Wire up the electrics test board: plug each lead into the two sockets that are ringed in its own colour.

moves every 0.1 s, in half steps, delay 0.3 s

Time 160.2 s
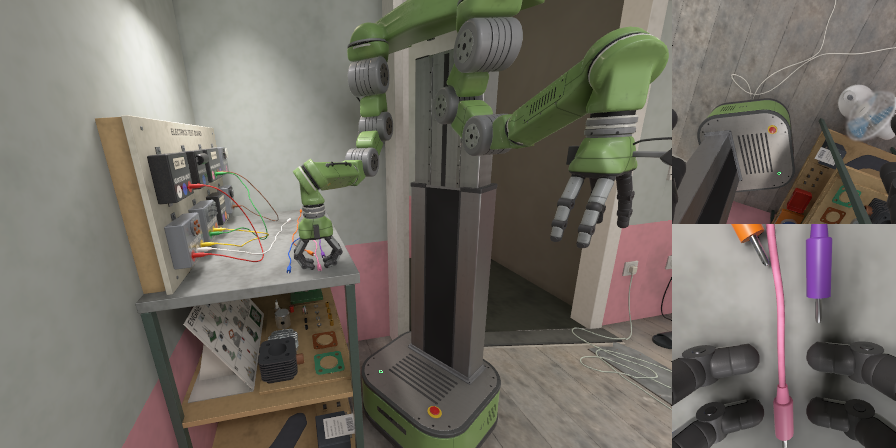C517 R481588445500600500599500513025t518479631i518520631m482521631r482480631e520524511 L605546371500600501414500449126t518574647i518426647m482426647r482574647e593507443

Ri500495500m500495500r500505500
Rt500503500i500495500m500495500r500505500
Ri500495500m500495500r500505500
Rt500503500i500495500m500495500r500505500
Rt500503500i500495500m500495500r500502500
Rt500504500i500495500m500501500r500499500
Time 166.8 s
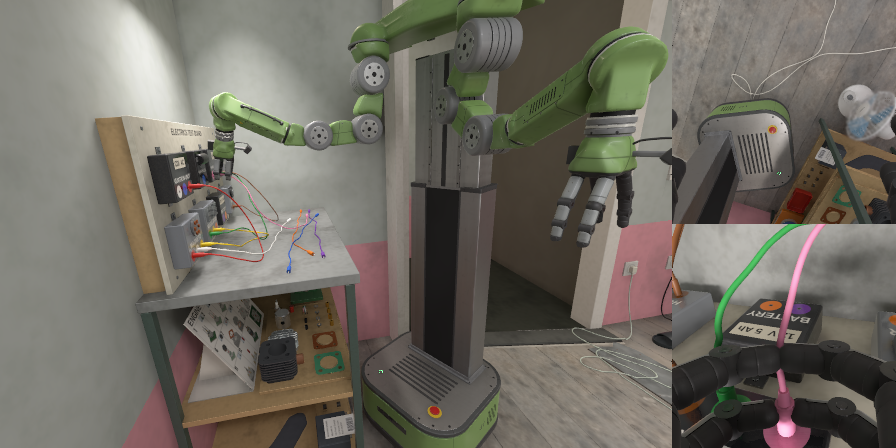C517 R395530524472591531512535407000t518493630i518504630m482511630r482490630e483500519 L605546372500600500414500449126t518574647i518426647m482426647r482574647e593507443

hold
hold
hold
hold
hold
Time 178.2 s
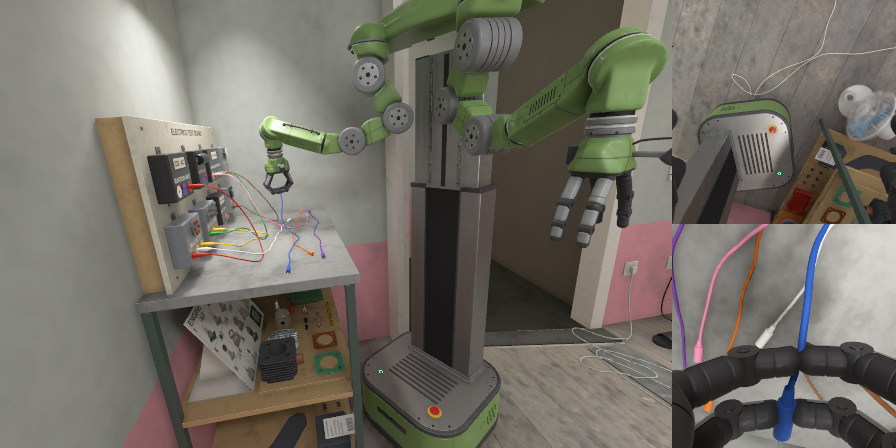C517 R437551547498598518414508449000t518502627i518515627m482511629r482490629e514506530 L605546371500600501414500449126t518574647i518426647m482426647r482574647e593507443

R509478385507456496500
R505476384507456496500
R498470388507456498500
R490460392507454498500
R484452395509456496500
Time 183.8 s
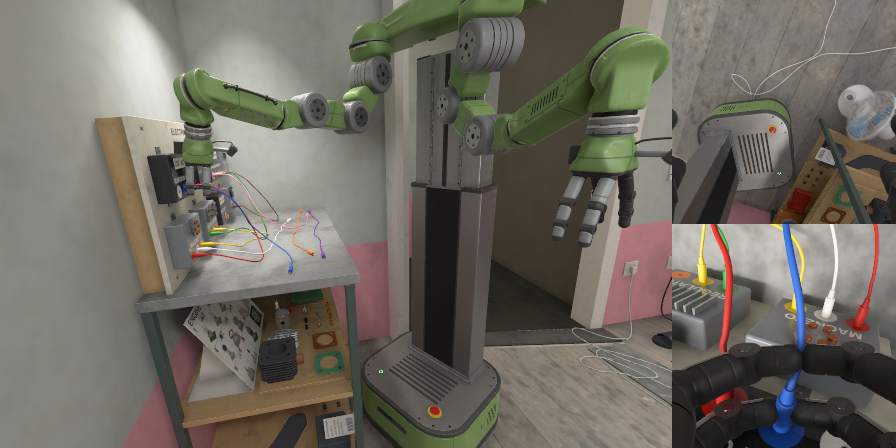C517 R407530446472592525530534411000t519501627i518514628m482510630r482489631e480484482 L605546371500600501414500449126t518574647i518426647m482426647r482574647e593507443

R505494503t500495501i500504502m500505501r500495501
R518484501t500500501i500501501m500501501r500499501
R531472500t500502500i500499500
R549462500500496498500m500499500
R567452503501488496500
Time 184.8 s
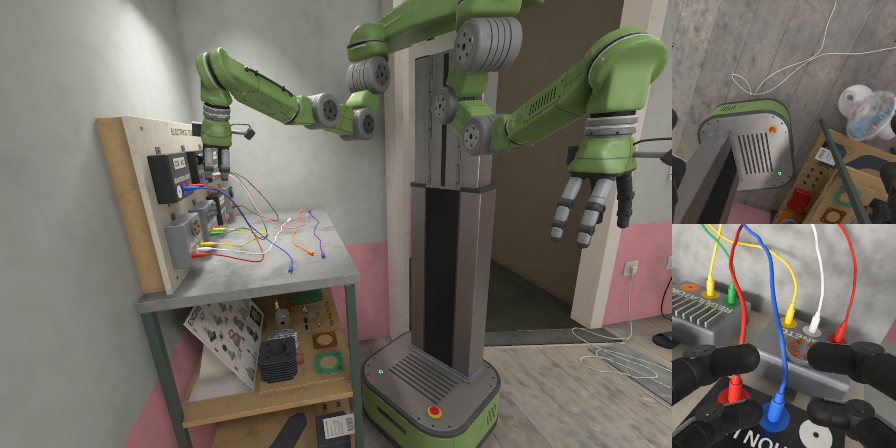C517 R424518446472594521543532416025t518480631i518521631m482521631r482479631e494483489 L605546371500600501414500449126t518574647i518426647m482426647r482574647e593507443

R577590497499450481500
R569600497501452482500
R563606497501452482500
R548610500498452483500
R533614500498454483500
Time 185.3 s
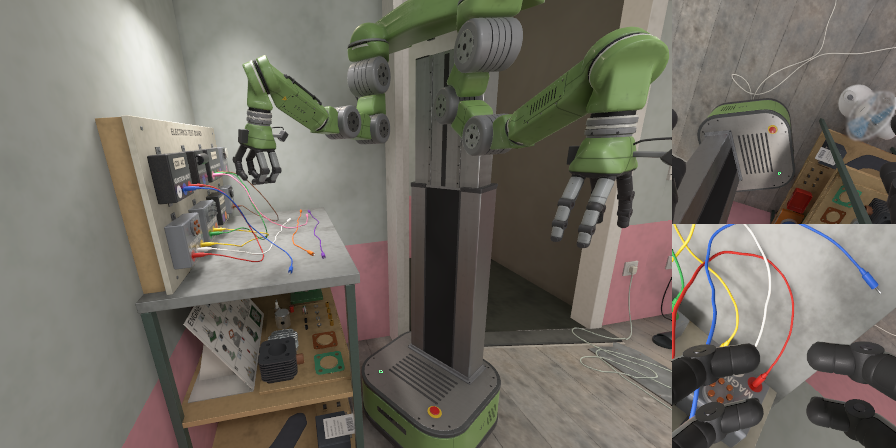C517 R448532446480598508580522445025t518480631i518521631m482521631r482479631e507497499 L605546371500600501414500449126t518574647i518426647m482426647r482574647e593507443

R525616498498454483500
R523616498498454485500
R519606499497460487500
R513594499497468489500
R508578502498480493500
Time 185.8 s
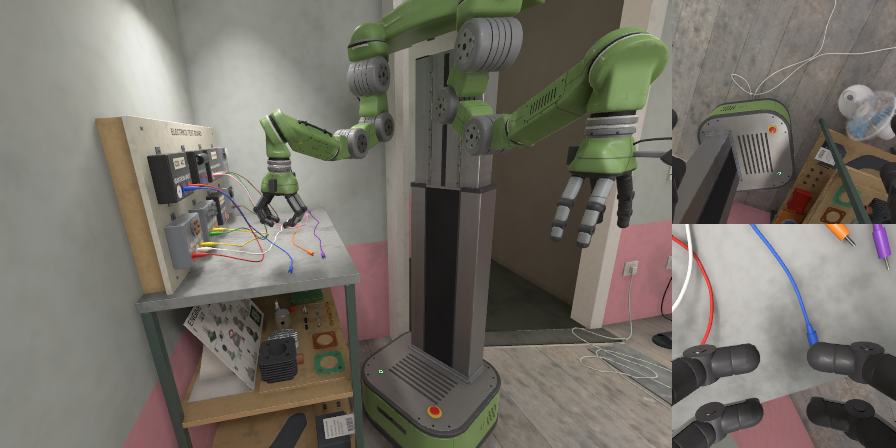C517 R460567445495600502599506490025t518480631i518521631m482521631r482479631e511512504 L605546371500600501414500449126t518574647i518426647m482426647r482574647e593507443

R503562503499490498500
R501544502
R500528502
R500514502
Re503512503
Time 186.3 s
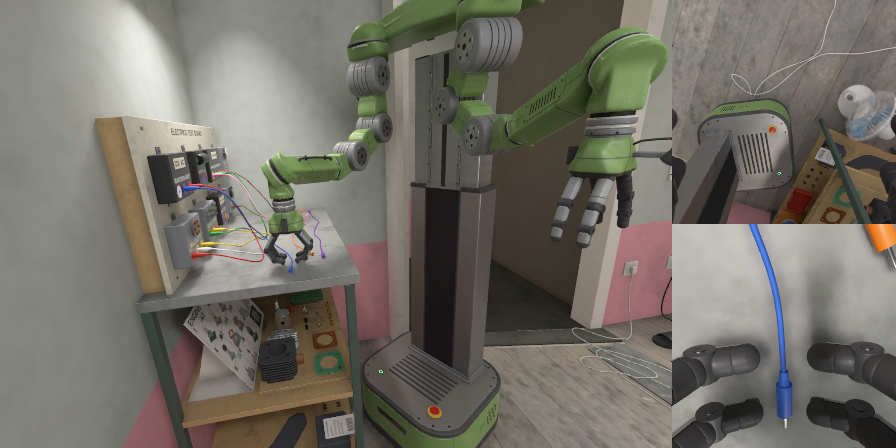C517 R462586445501600501600499507025t518480631i518521631m482521631r482479631e510519504 L605546371500600501414500449126t518574647i518426647m482426647r482574647e593507443

R501500502
hold
Rt500502500i500497500m500497500r500503500
R502500500t500504500i500495500m500495500r500505500
Ri500495500
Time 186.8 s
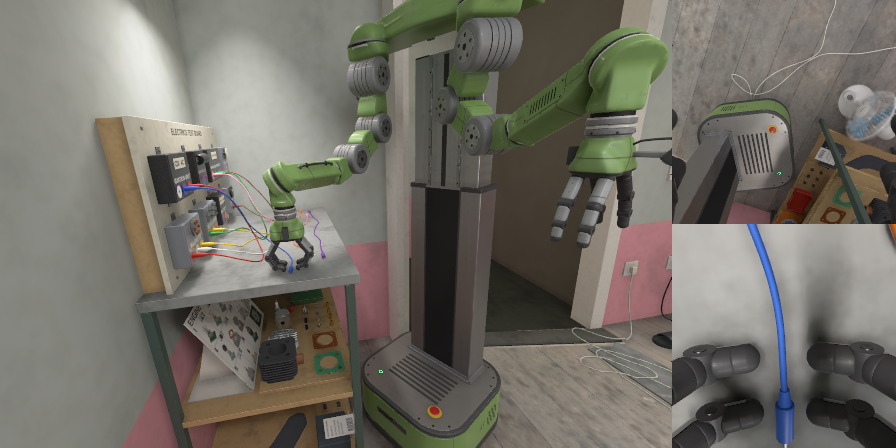C517 R462588445500600500600500507025t518480631i518521631m482521630r482480630e510520504 L605546371500600501414500449126t518574647i518426647m482426647r482574647e593507443

R500500500t500503500i500495500m500495500r500505500
R500500500t500503500i500495500m500495500r500505500
Rt500503500i500495500m500495500r500505500
Rt500503500i500495500m500495500r500505500
Rt500504500i500495500m500501500r500499500
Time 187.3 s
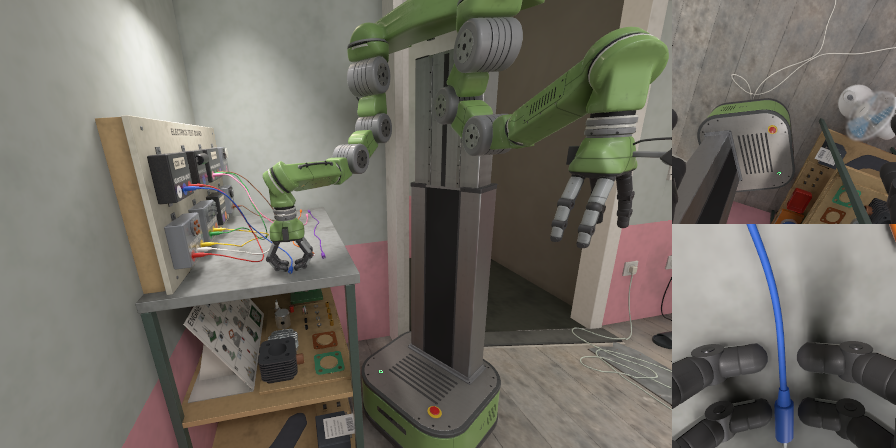C517 R462589444500600500600500507012t518485630i518513630m482513630r482487630e510520504 L605546371500600501414500449126t518574647i518426647m482426647r482574647e593507443

Rt500504500i500495500m500501500r500499500
Rt500504500i500495500
Rt500504500i500495500
Rt500504500i500495500
Rt500505500i500494500
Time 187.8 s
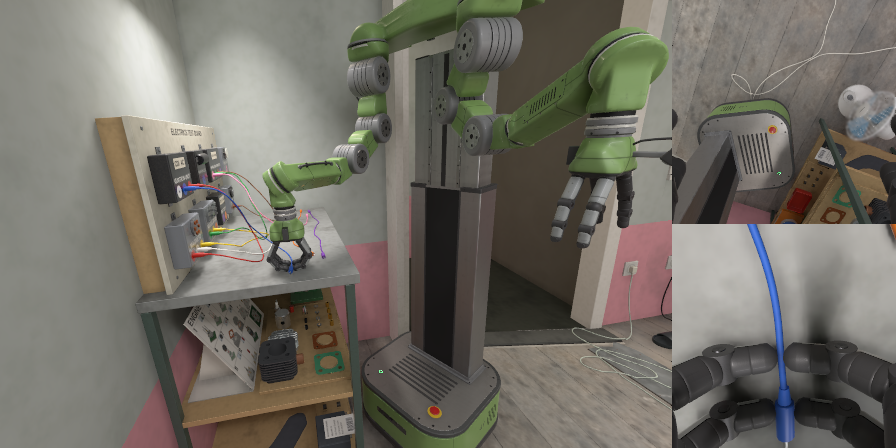C517 R462588444500600500600500507001t518490631i518507631m482513631r482487630e510520504 L605546371500600501414500449126t518574647i518426647m482426647r482574647e593507443

Rt500504497i500493496m500494497r500506497
Rt500511491i500482487m500482490r500518490
R501498502t500518485i500473477m500474481r500526481
R501490502t500519485i500472475m500474480r500527480
R500478502
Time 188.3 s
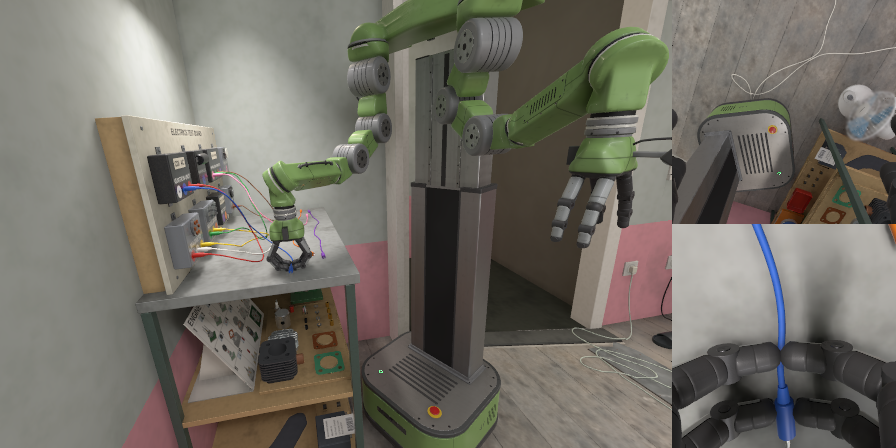C517 R462588444500600500600500507000t518492631i518505631m482511629r482489630e510520504 L605546371500600501414500449126t518574647i518426647m482426647r482574647e593507443

R501466502i500473476
R500452508498508501500i500473477
R497438514497518503500
R491428527495528503500m500474480e508488518
R484420539495538505500
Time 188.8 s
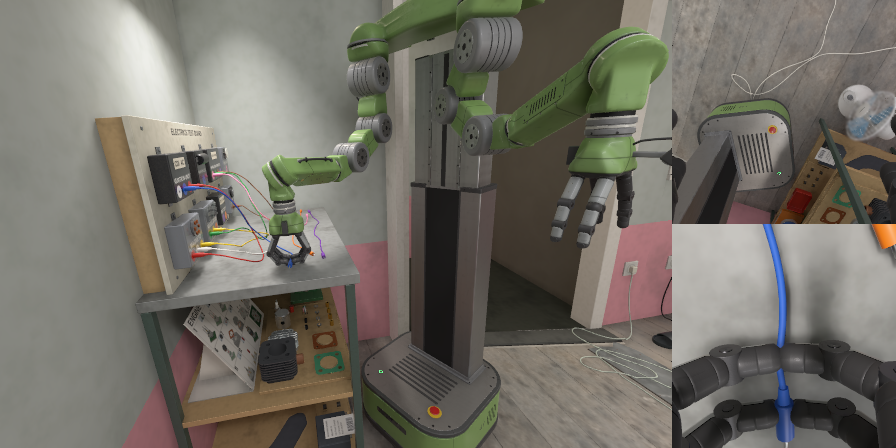C517 R462581445500600499600500504000t518493630i518504630m482510629r482489629e511518505 L605546371500600501414500449126t518574647i518426647m482426647r482574647e593507443

R477416550493546504500
R469414556493552504500
R459422562492552506500
R448434565492552506500
R443440568494552507500
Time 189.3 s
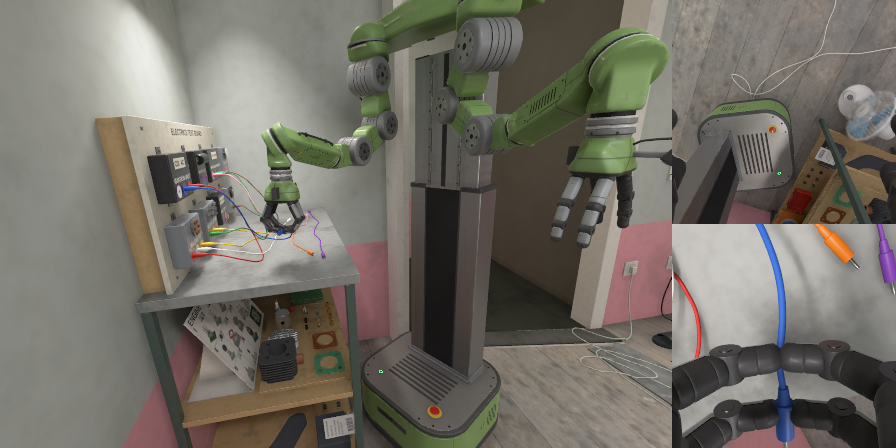C517 R455557456493600493593504463000t518493630i518504631m482510629r482489629e514513512 L605546371500600501414500449126t518574647i518426647m482426647r482574647e593507443

R441440570494552507500
R439442569492552506500
R440444567492550506500
R440444567494550507500
R436448564494552507500
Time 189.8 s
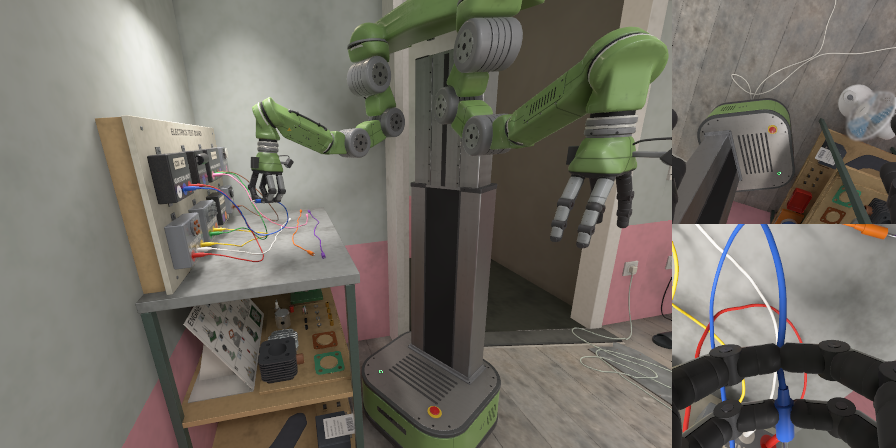C517 R441543473484598492567505426000t518493630i518504631m482510629r482489629e512507517 L605546371500600501414500449126t518574647i518426647m482426647r482574647e593507443

R429466558492550508500
R427486550494544509500t500519485
R430502540495534505500
R437508529497524503500
R448508520499514504500i500472476
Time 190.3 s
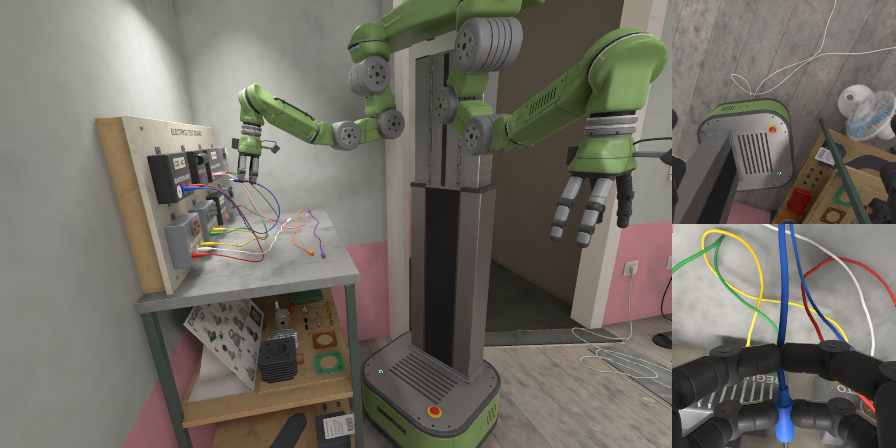C517 R422532489475597494527501404000t518493630i518504631m482510629r482489629e504501518 L605546371500600501414500449126t518574647i518426647m482426647r482574647e593507443

R463506509
R481504503
R496500501
hold
hold
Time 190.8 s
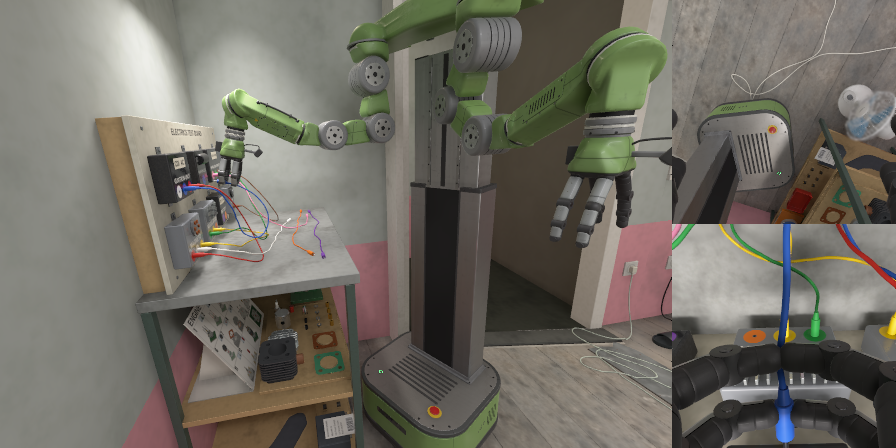C517 R409534493473596496515500401000t518493630i518505631m482510629r482489629e495500518 L604546371500600500414500449126t518574647i518426647m482426647r482574647e593507443

hold
hold
hold
R502498499
hold
hold
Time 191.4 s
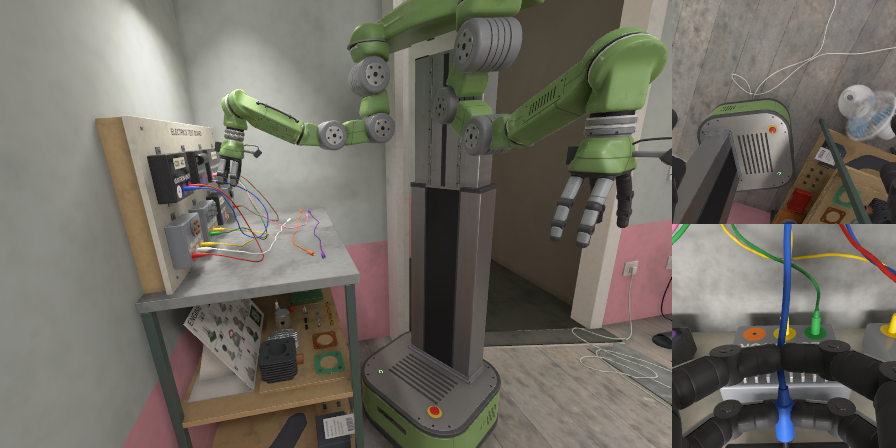C517 R409534493473596496515500401000t518493630i518505631m482510629r482489629e495501517 L604546371500600501414500449126t518574647i518426647m482426647r482574647e593507443

hold
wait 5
R489494501500502498500
R477490500
R478492498
R486496498
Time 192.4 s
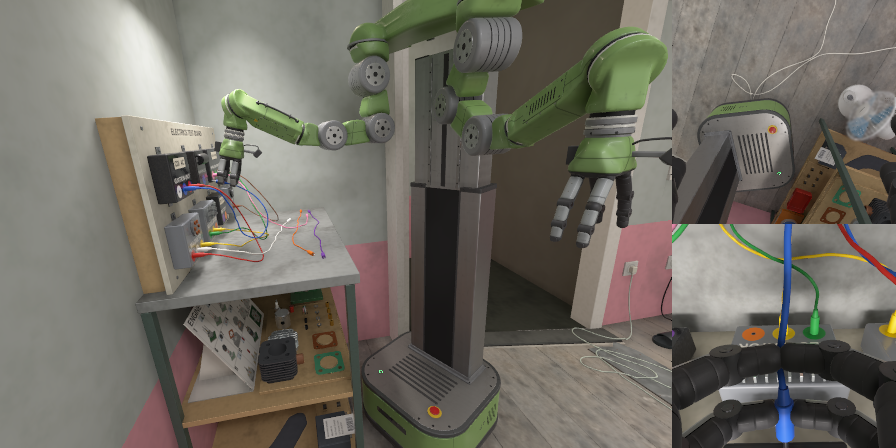C517 R407533493474596496515500401000t518493630i518505631m482510629r482489629e494500517 L605546371500600501414500449126t518574647i518426647m482426647r482574647e593507443

R492496500498500500500
R494498500
R494496500500500500500
R496498499
R496498499500500502500
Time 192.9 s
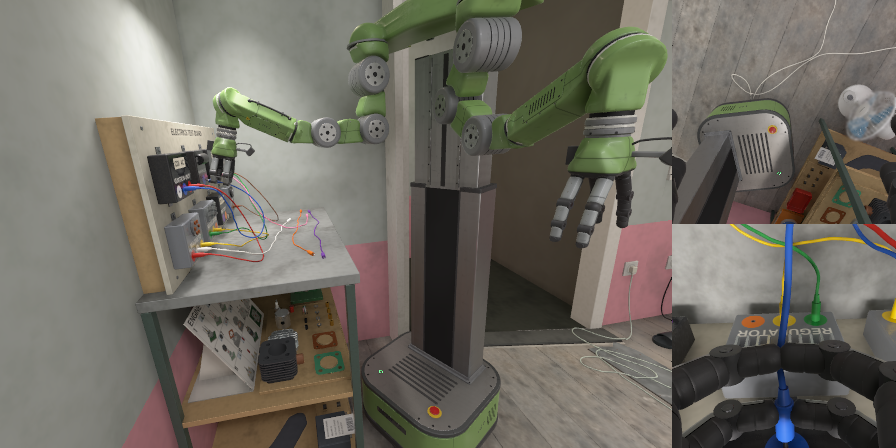C517 R403533492474597496515499401000t518493630i518505631m482510629r482489629e489498516 L604546371500600501414500449126t518574647i518426647m482426647r482574647e593507443

R494496500499500504500
R490492499498500508500
R488490499499500512500
R486486498498500514500
R482482497497500514500m500473480
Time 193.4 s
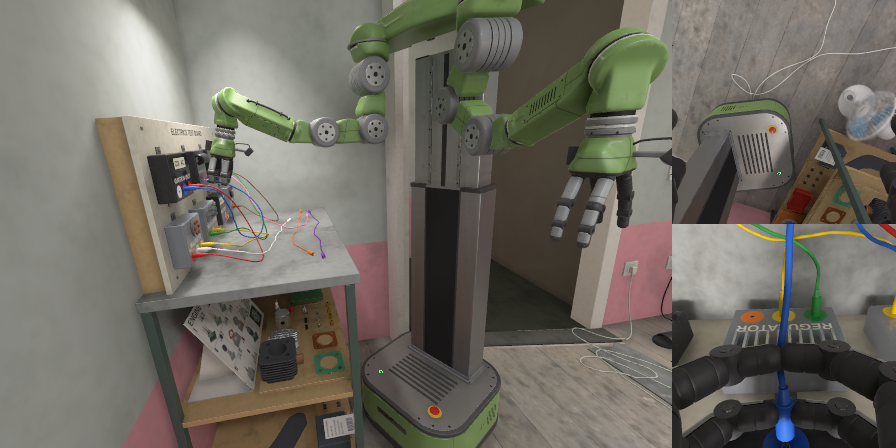C517 R402532492471596496515500401000t518493630i518505631m482511629r482489629e489498516 L605546371500600501414500449126t518574647i518426647m482426647r482574647e593507443

R480486497497502514500i500472475r500527479
R480488499498502514500m500473479
R482488499498500510500
R482486497r500528478
R480486497m500472478
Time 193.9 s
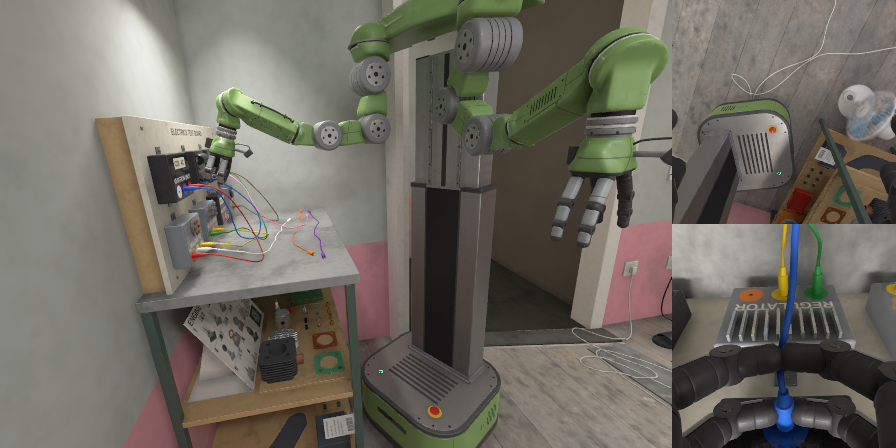C517 R399531492462592495514501401000t518493630i518505631m482511631r482489630e491501516 L605546371500600501414500449126t518574647i518426647m482426647r482574647e593507443

Re485522494
Re487522495
hold
R484488498499500504500
hold
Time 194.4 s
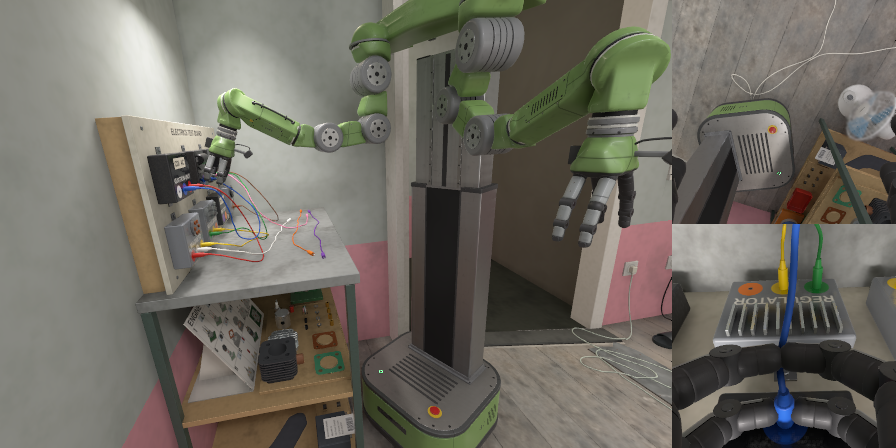C517 R399531492461592494515500401000t518493630i518505631m482511631r482489631e490503516 L605546372499600500414500449126t518574647i518426647m482426647r482574647e593507443

R486490498m500473478
R494494500t500512490i500480484m500480485r500520485
R500498502t500498497i500499495m500496495r500504495
R501498502t500488500i500514499m500508499r500492499
R501498502t500487501i500517500m500510500r500490500
Rt500488502i500516502m500511501r500489501
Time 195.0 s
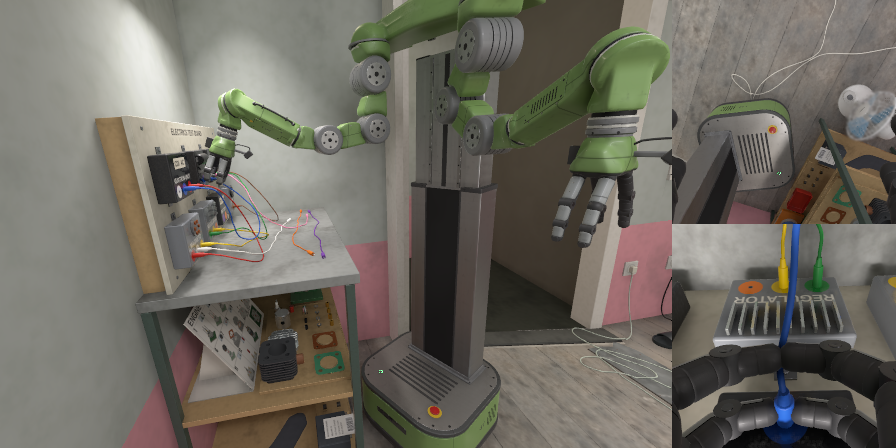C517 R399531492460592494515500401000t518492630i518505630m482511630r482489630e491504516 L605546371500600501414500449126t518574647i518426647m482426647r482574647e593507443

R505496503t500496501i500507501m500505501r500495501
R517488506i500501500r500499500
R532482512500502500500t500501500i500499500m500499500r500501500
R549490527499510498500t500501500
R561504544495520495500
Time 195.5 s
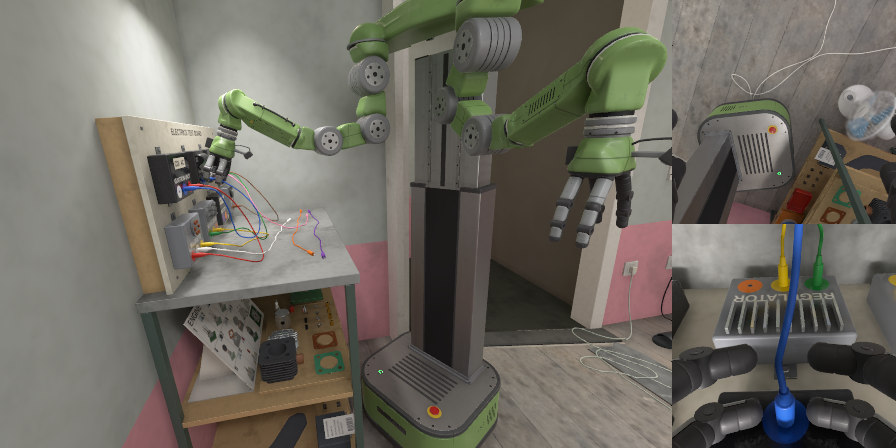C517 R400530492460591494515500401027t518478631i518521630m482521631r482478630e492505517 L604546371500600501414500449126t518574647i518426647m482426647r482574647e593507443

R568520559494532492500
R568532567492544490500
R563544578491552487500
R557552585491554487500
R551556590491556487500
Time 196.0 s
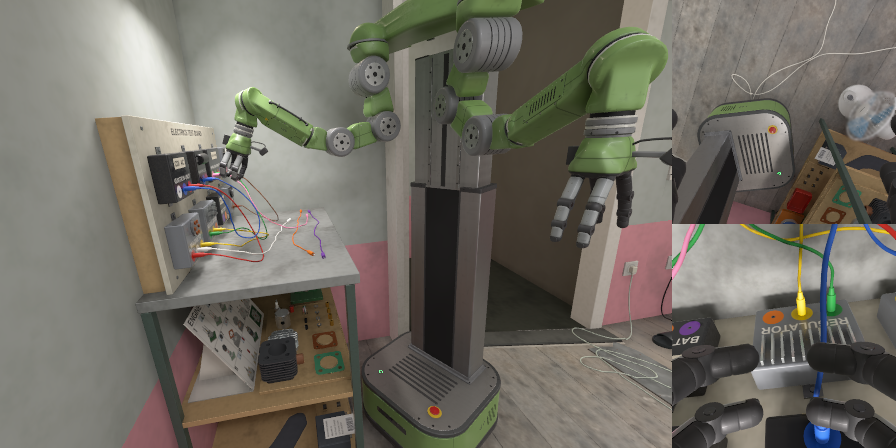C517 R414531503462593498496496400025t518479631i518521630m482521630r482479630e506507522 L605546371500600501414500449126t518574647i518426647m482426647r482574647e593507443

R546560594491556487500
R544560596491554487500
R546560596491554487500
R548560595491556487500
R550560595491556487500
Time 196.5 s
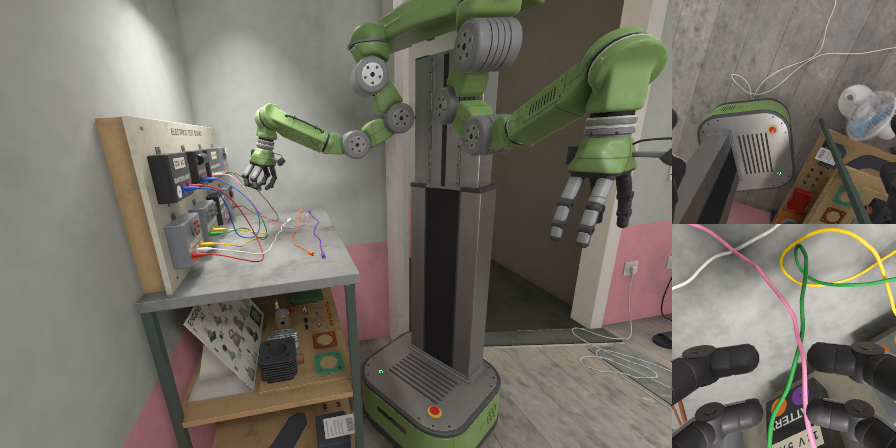C517 R428546526474596505447490416025t518479631i518521630m482521630r482479630e518510528 L605546371500600501414500449126t518574647i518426647m482426647r482574647e593507443

R549558597491554487500
R552558596493554488500
R555556591492554490500
R558552587492552490500
R556544580492546490500
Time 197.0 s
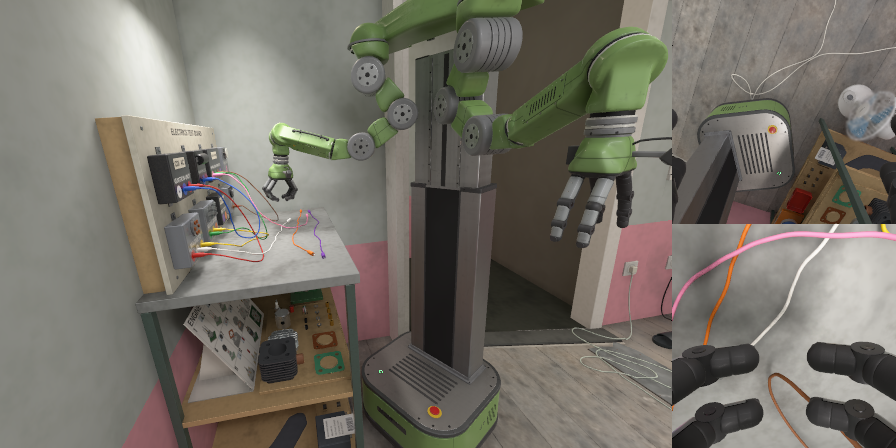C517 R442563553489599505411492455025t518479631i518521630m482521630r482479630e523512531 L605546371500600501414500449126t518574647i518426647m482426647r482574647e593507443

R551536569494538490500
R540528554498526493500
R528520542499514498500
R517510523500506498500
R506502508
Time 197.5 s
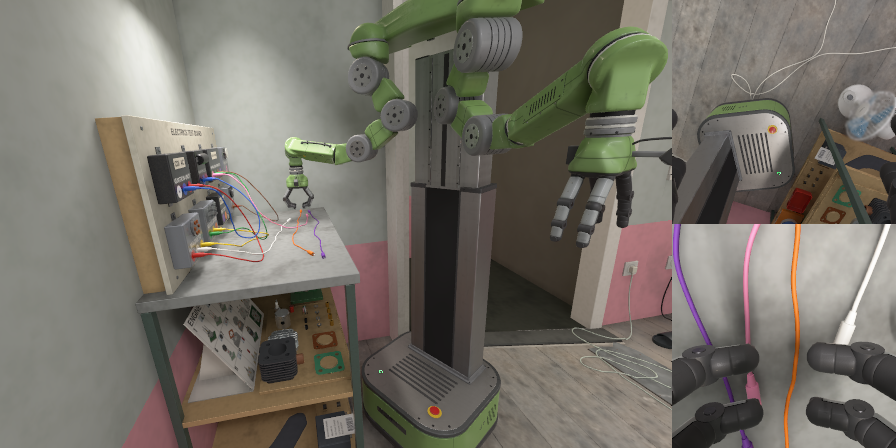C517 R456575574499600500400499496025t518479631i518521630m482521630r482479630e522514534 L605546372500600500414500449126t518574647i518426647m482426647r482574647e593507443

hold
hold
hold
hold
R500518500500488502500
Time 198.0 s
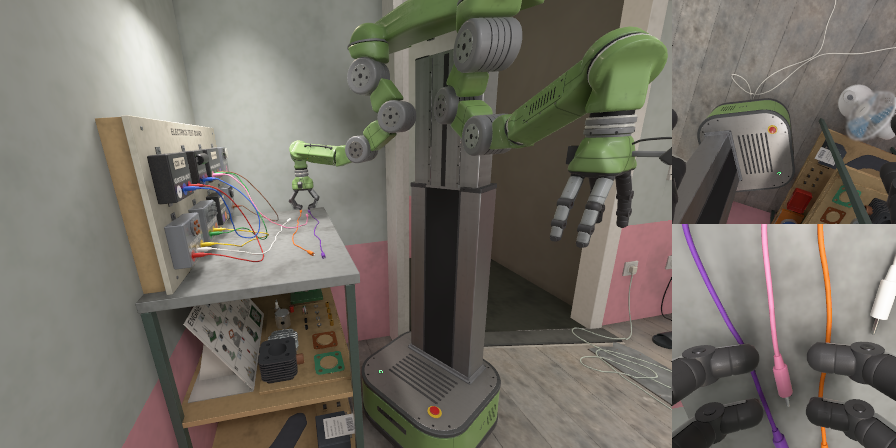C517 R460577578500600500400500501025t518479631i518521630m482521630r482479630e522514534 L605546371500600500414500449126t518574647i518426647m482426647r482574647e593507443

R500536498500476502500
R502542499502478500500
R502538500502484500500
R502530500
R502520500
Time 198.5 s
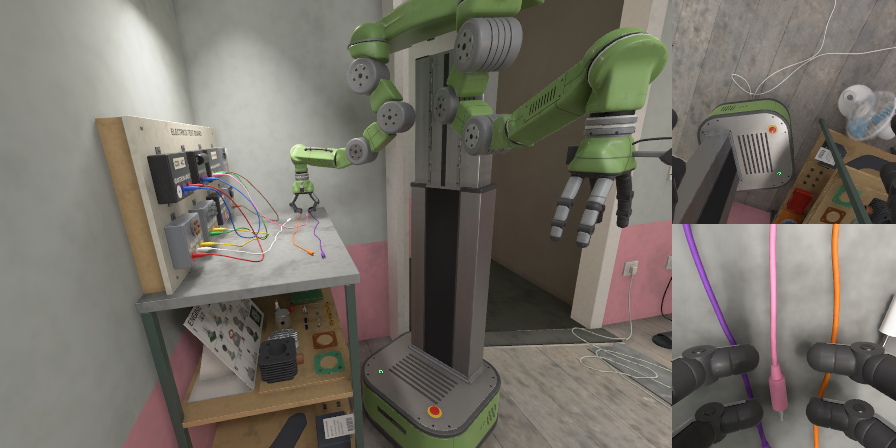C517 R460585578500600500401500487025t518479631i518521630m482521630r482479630e523517534 L605546372500600500414500449126t518574647i518426647m482426647r482574647e593507443

R502510500
hold
hold
hold
R500502500t500504500i500496501m500495500r500504501
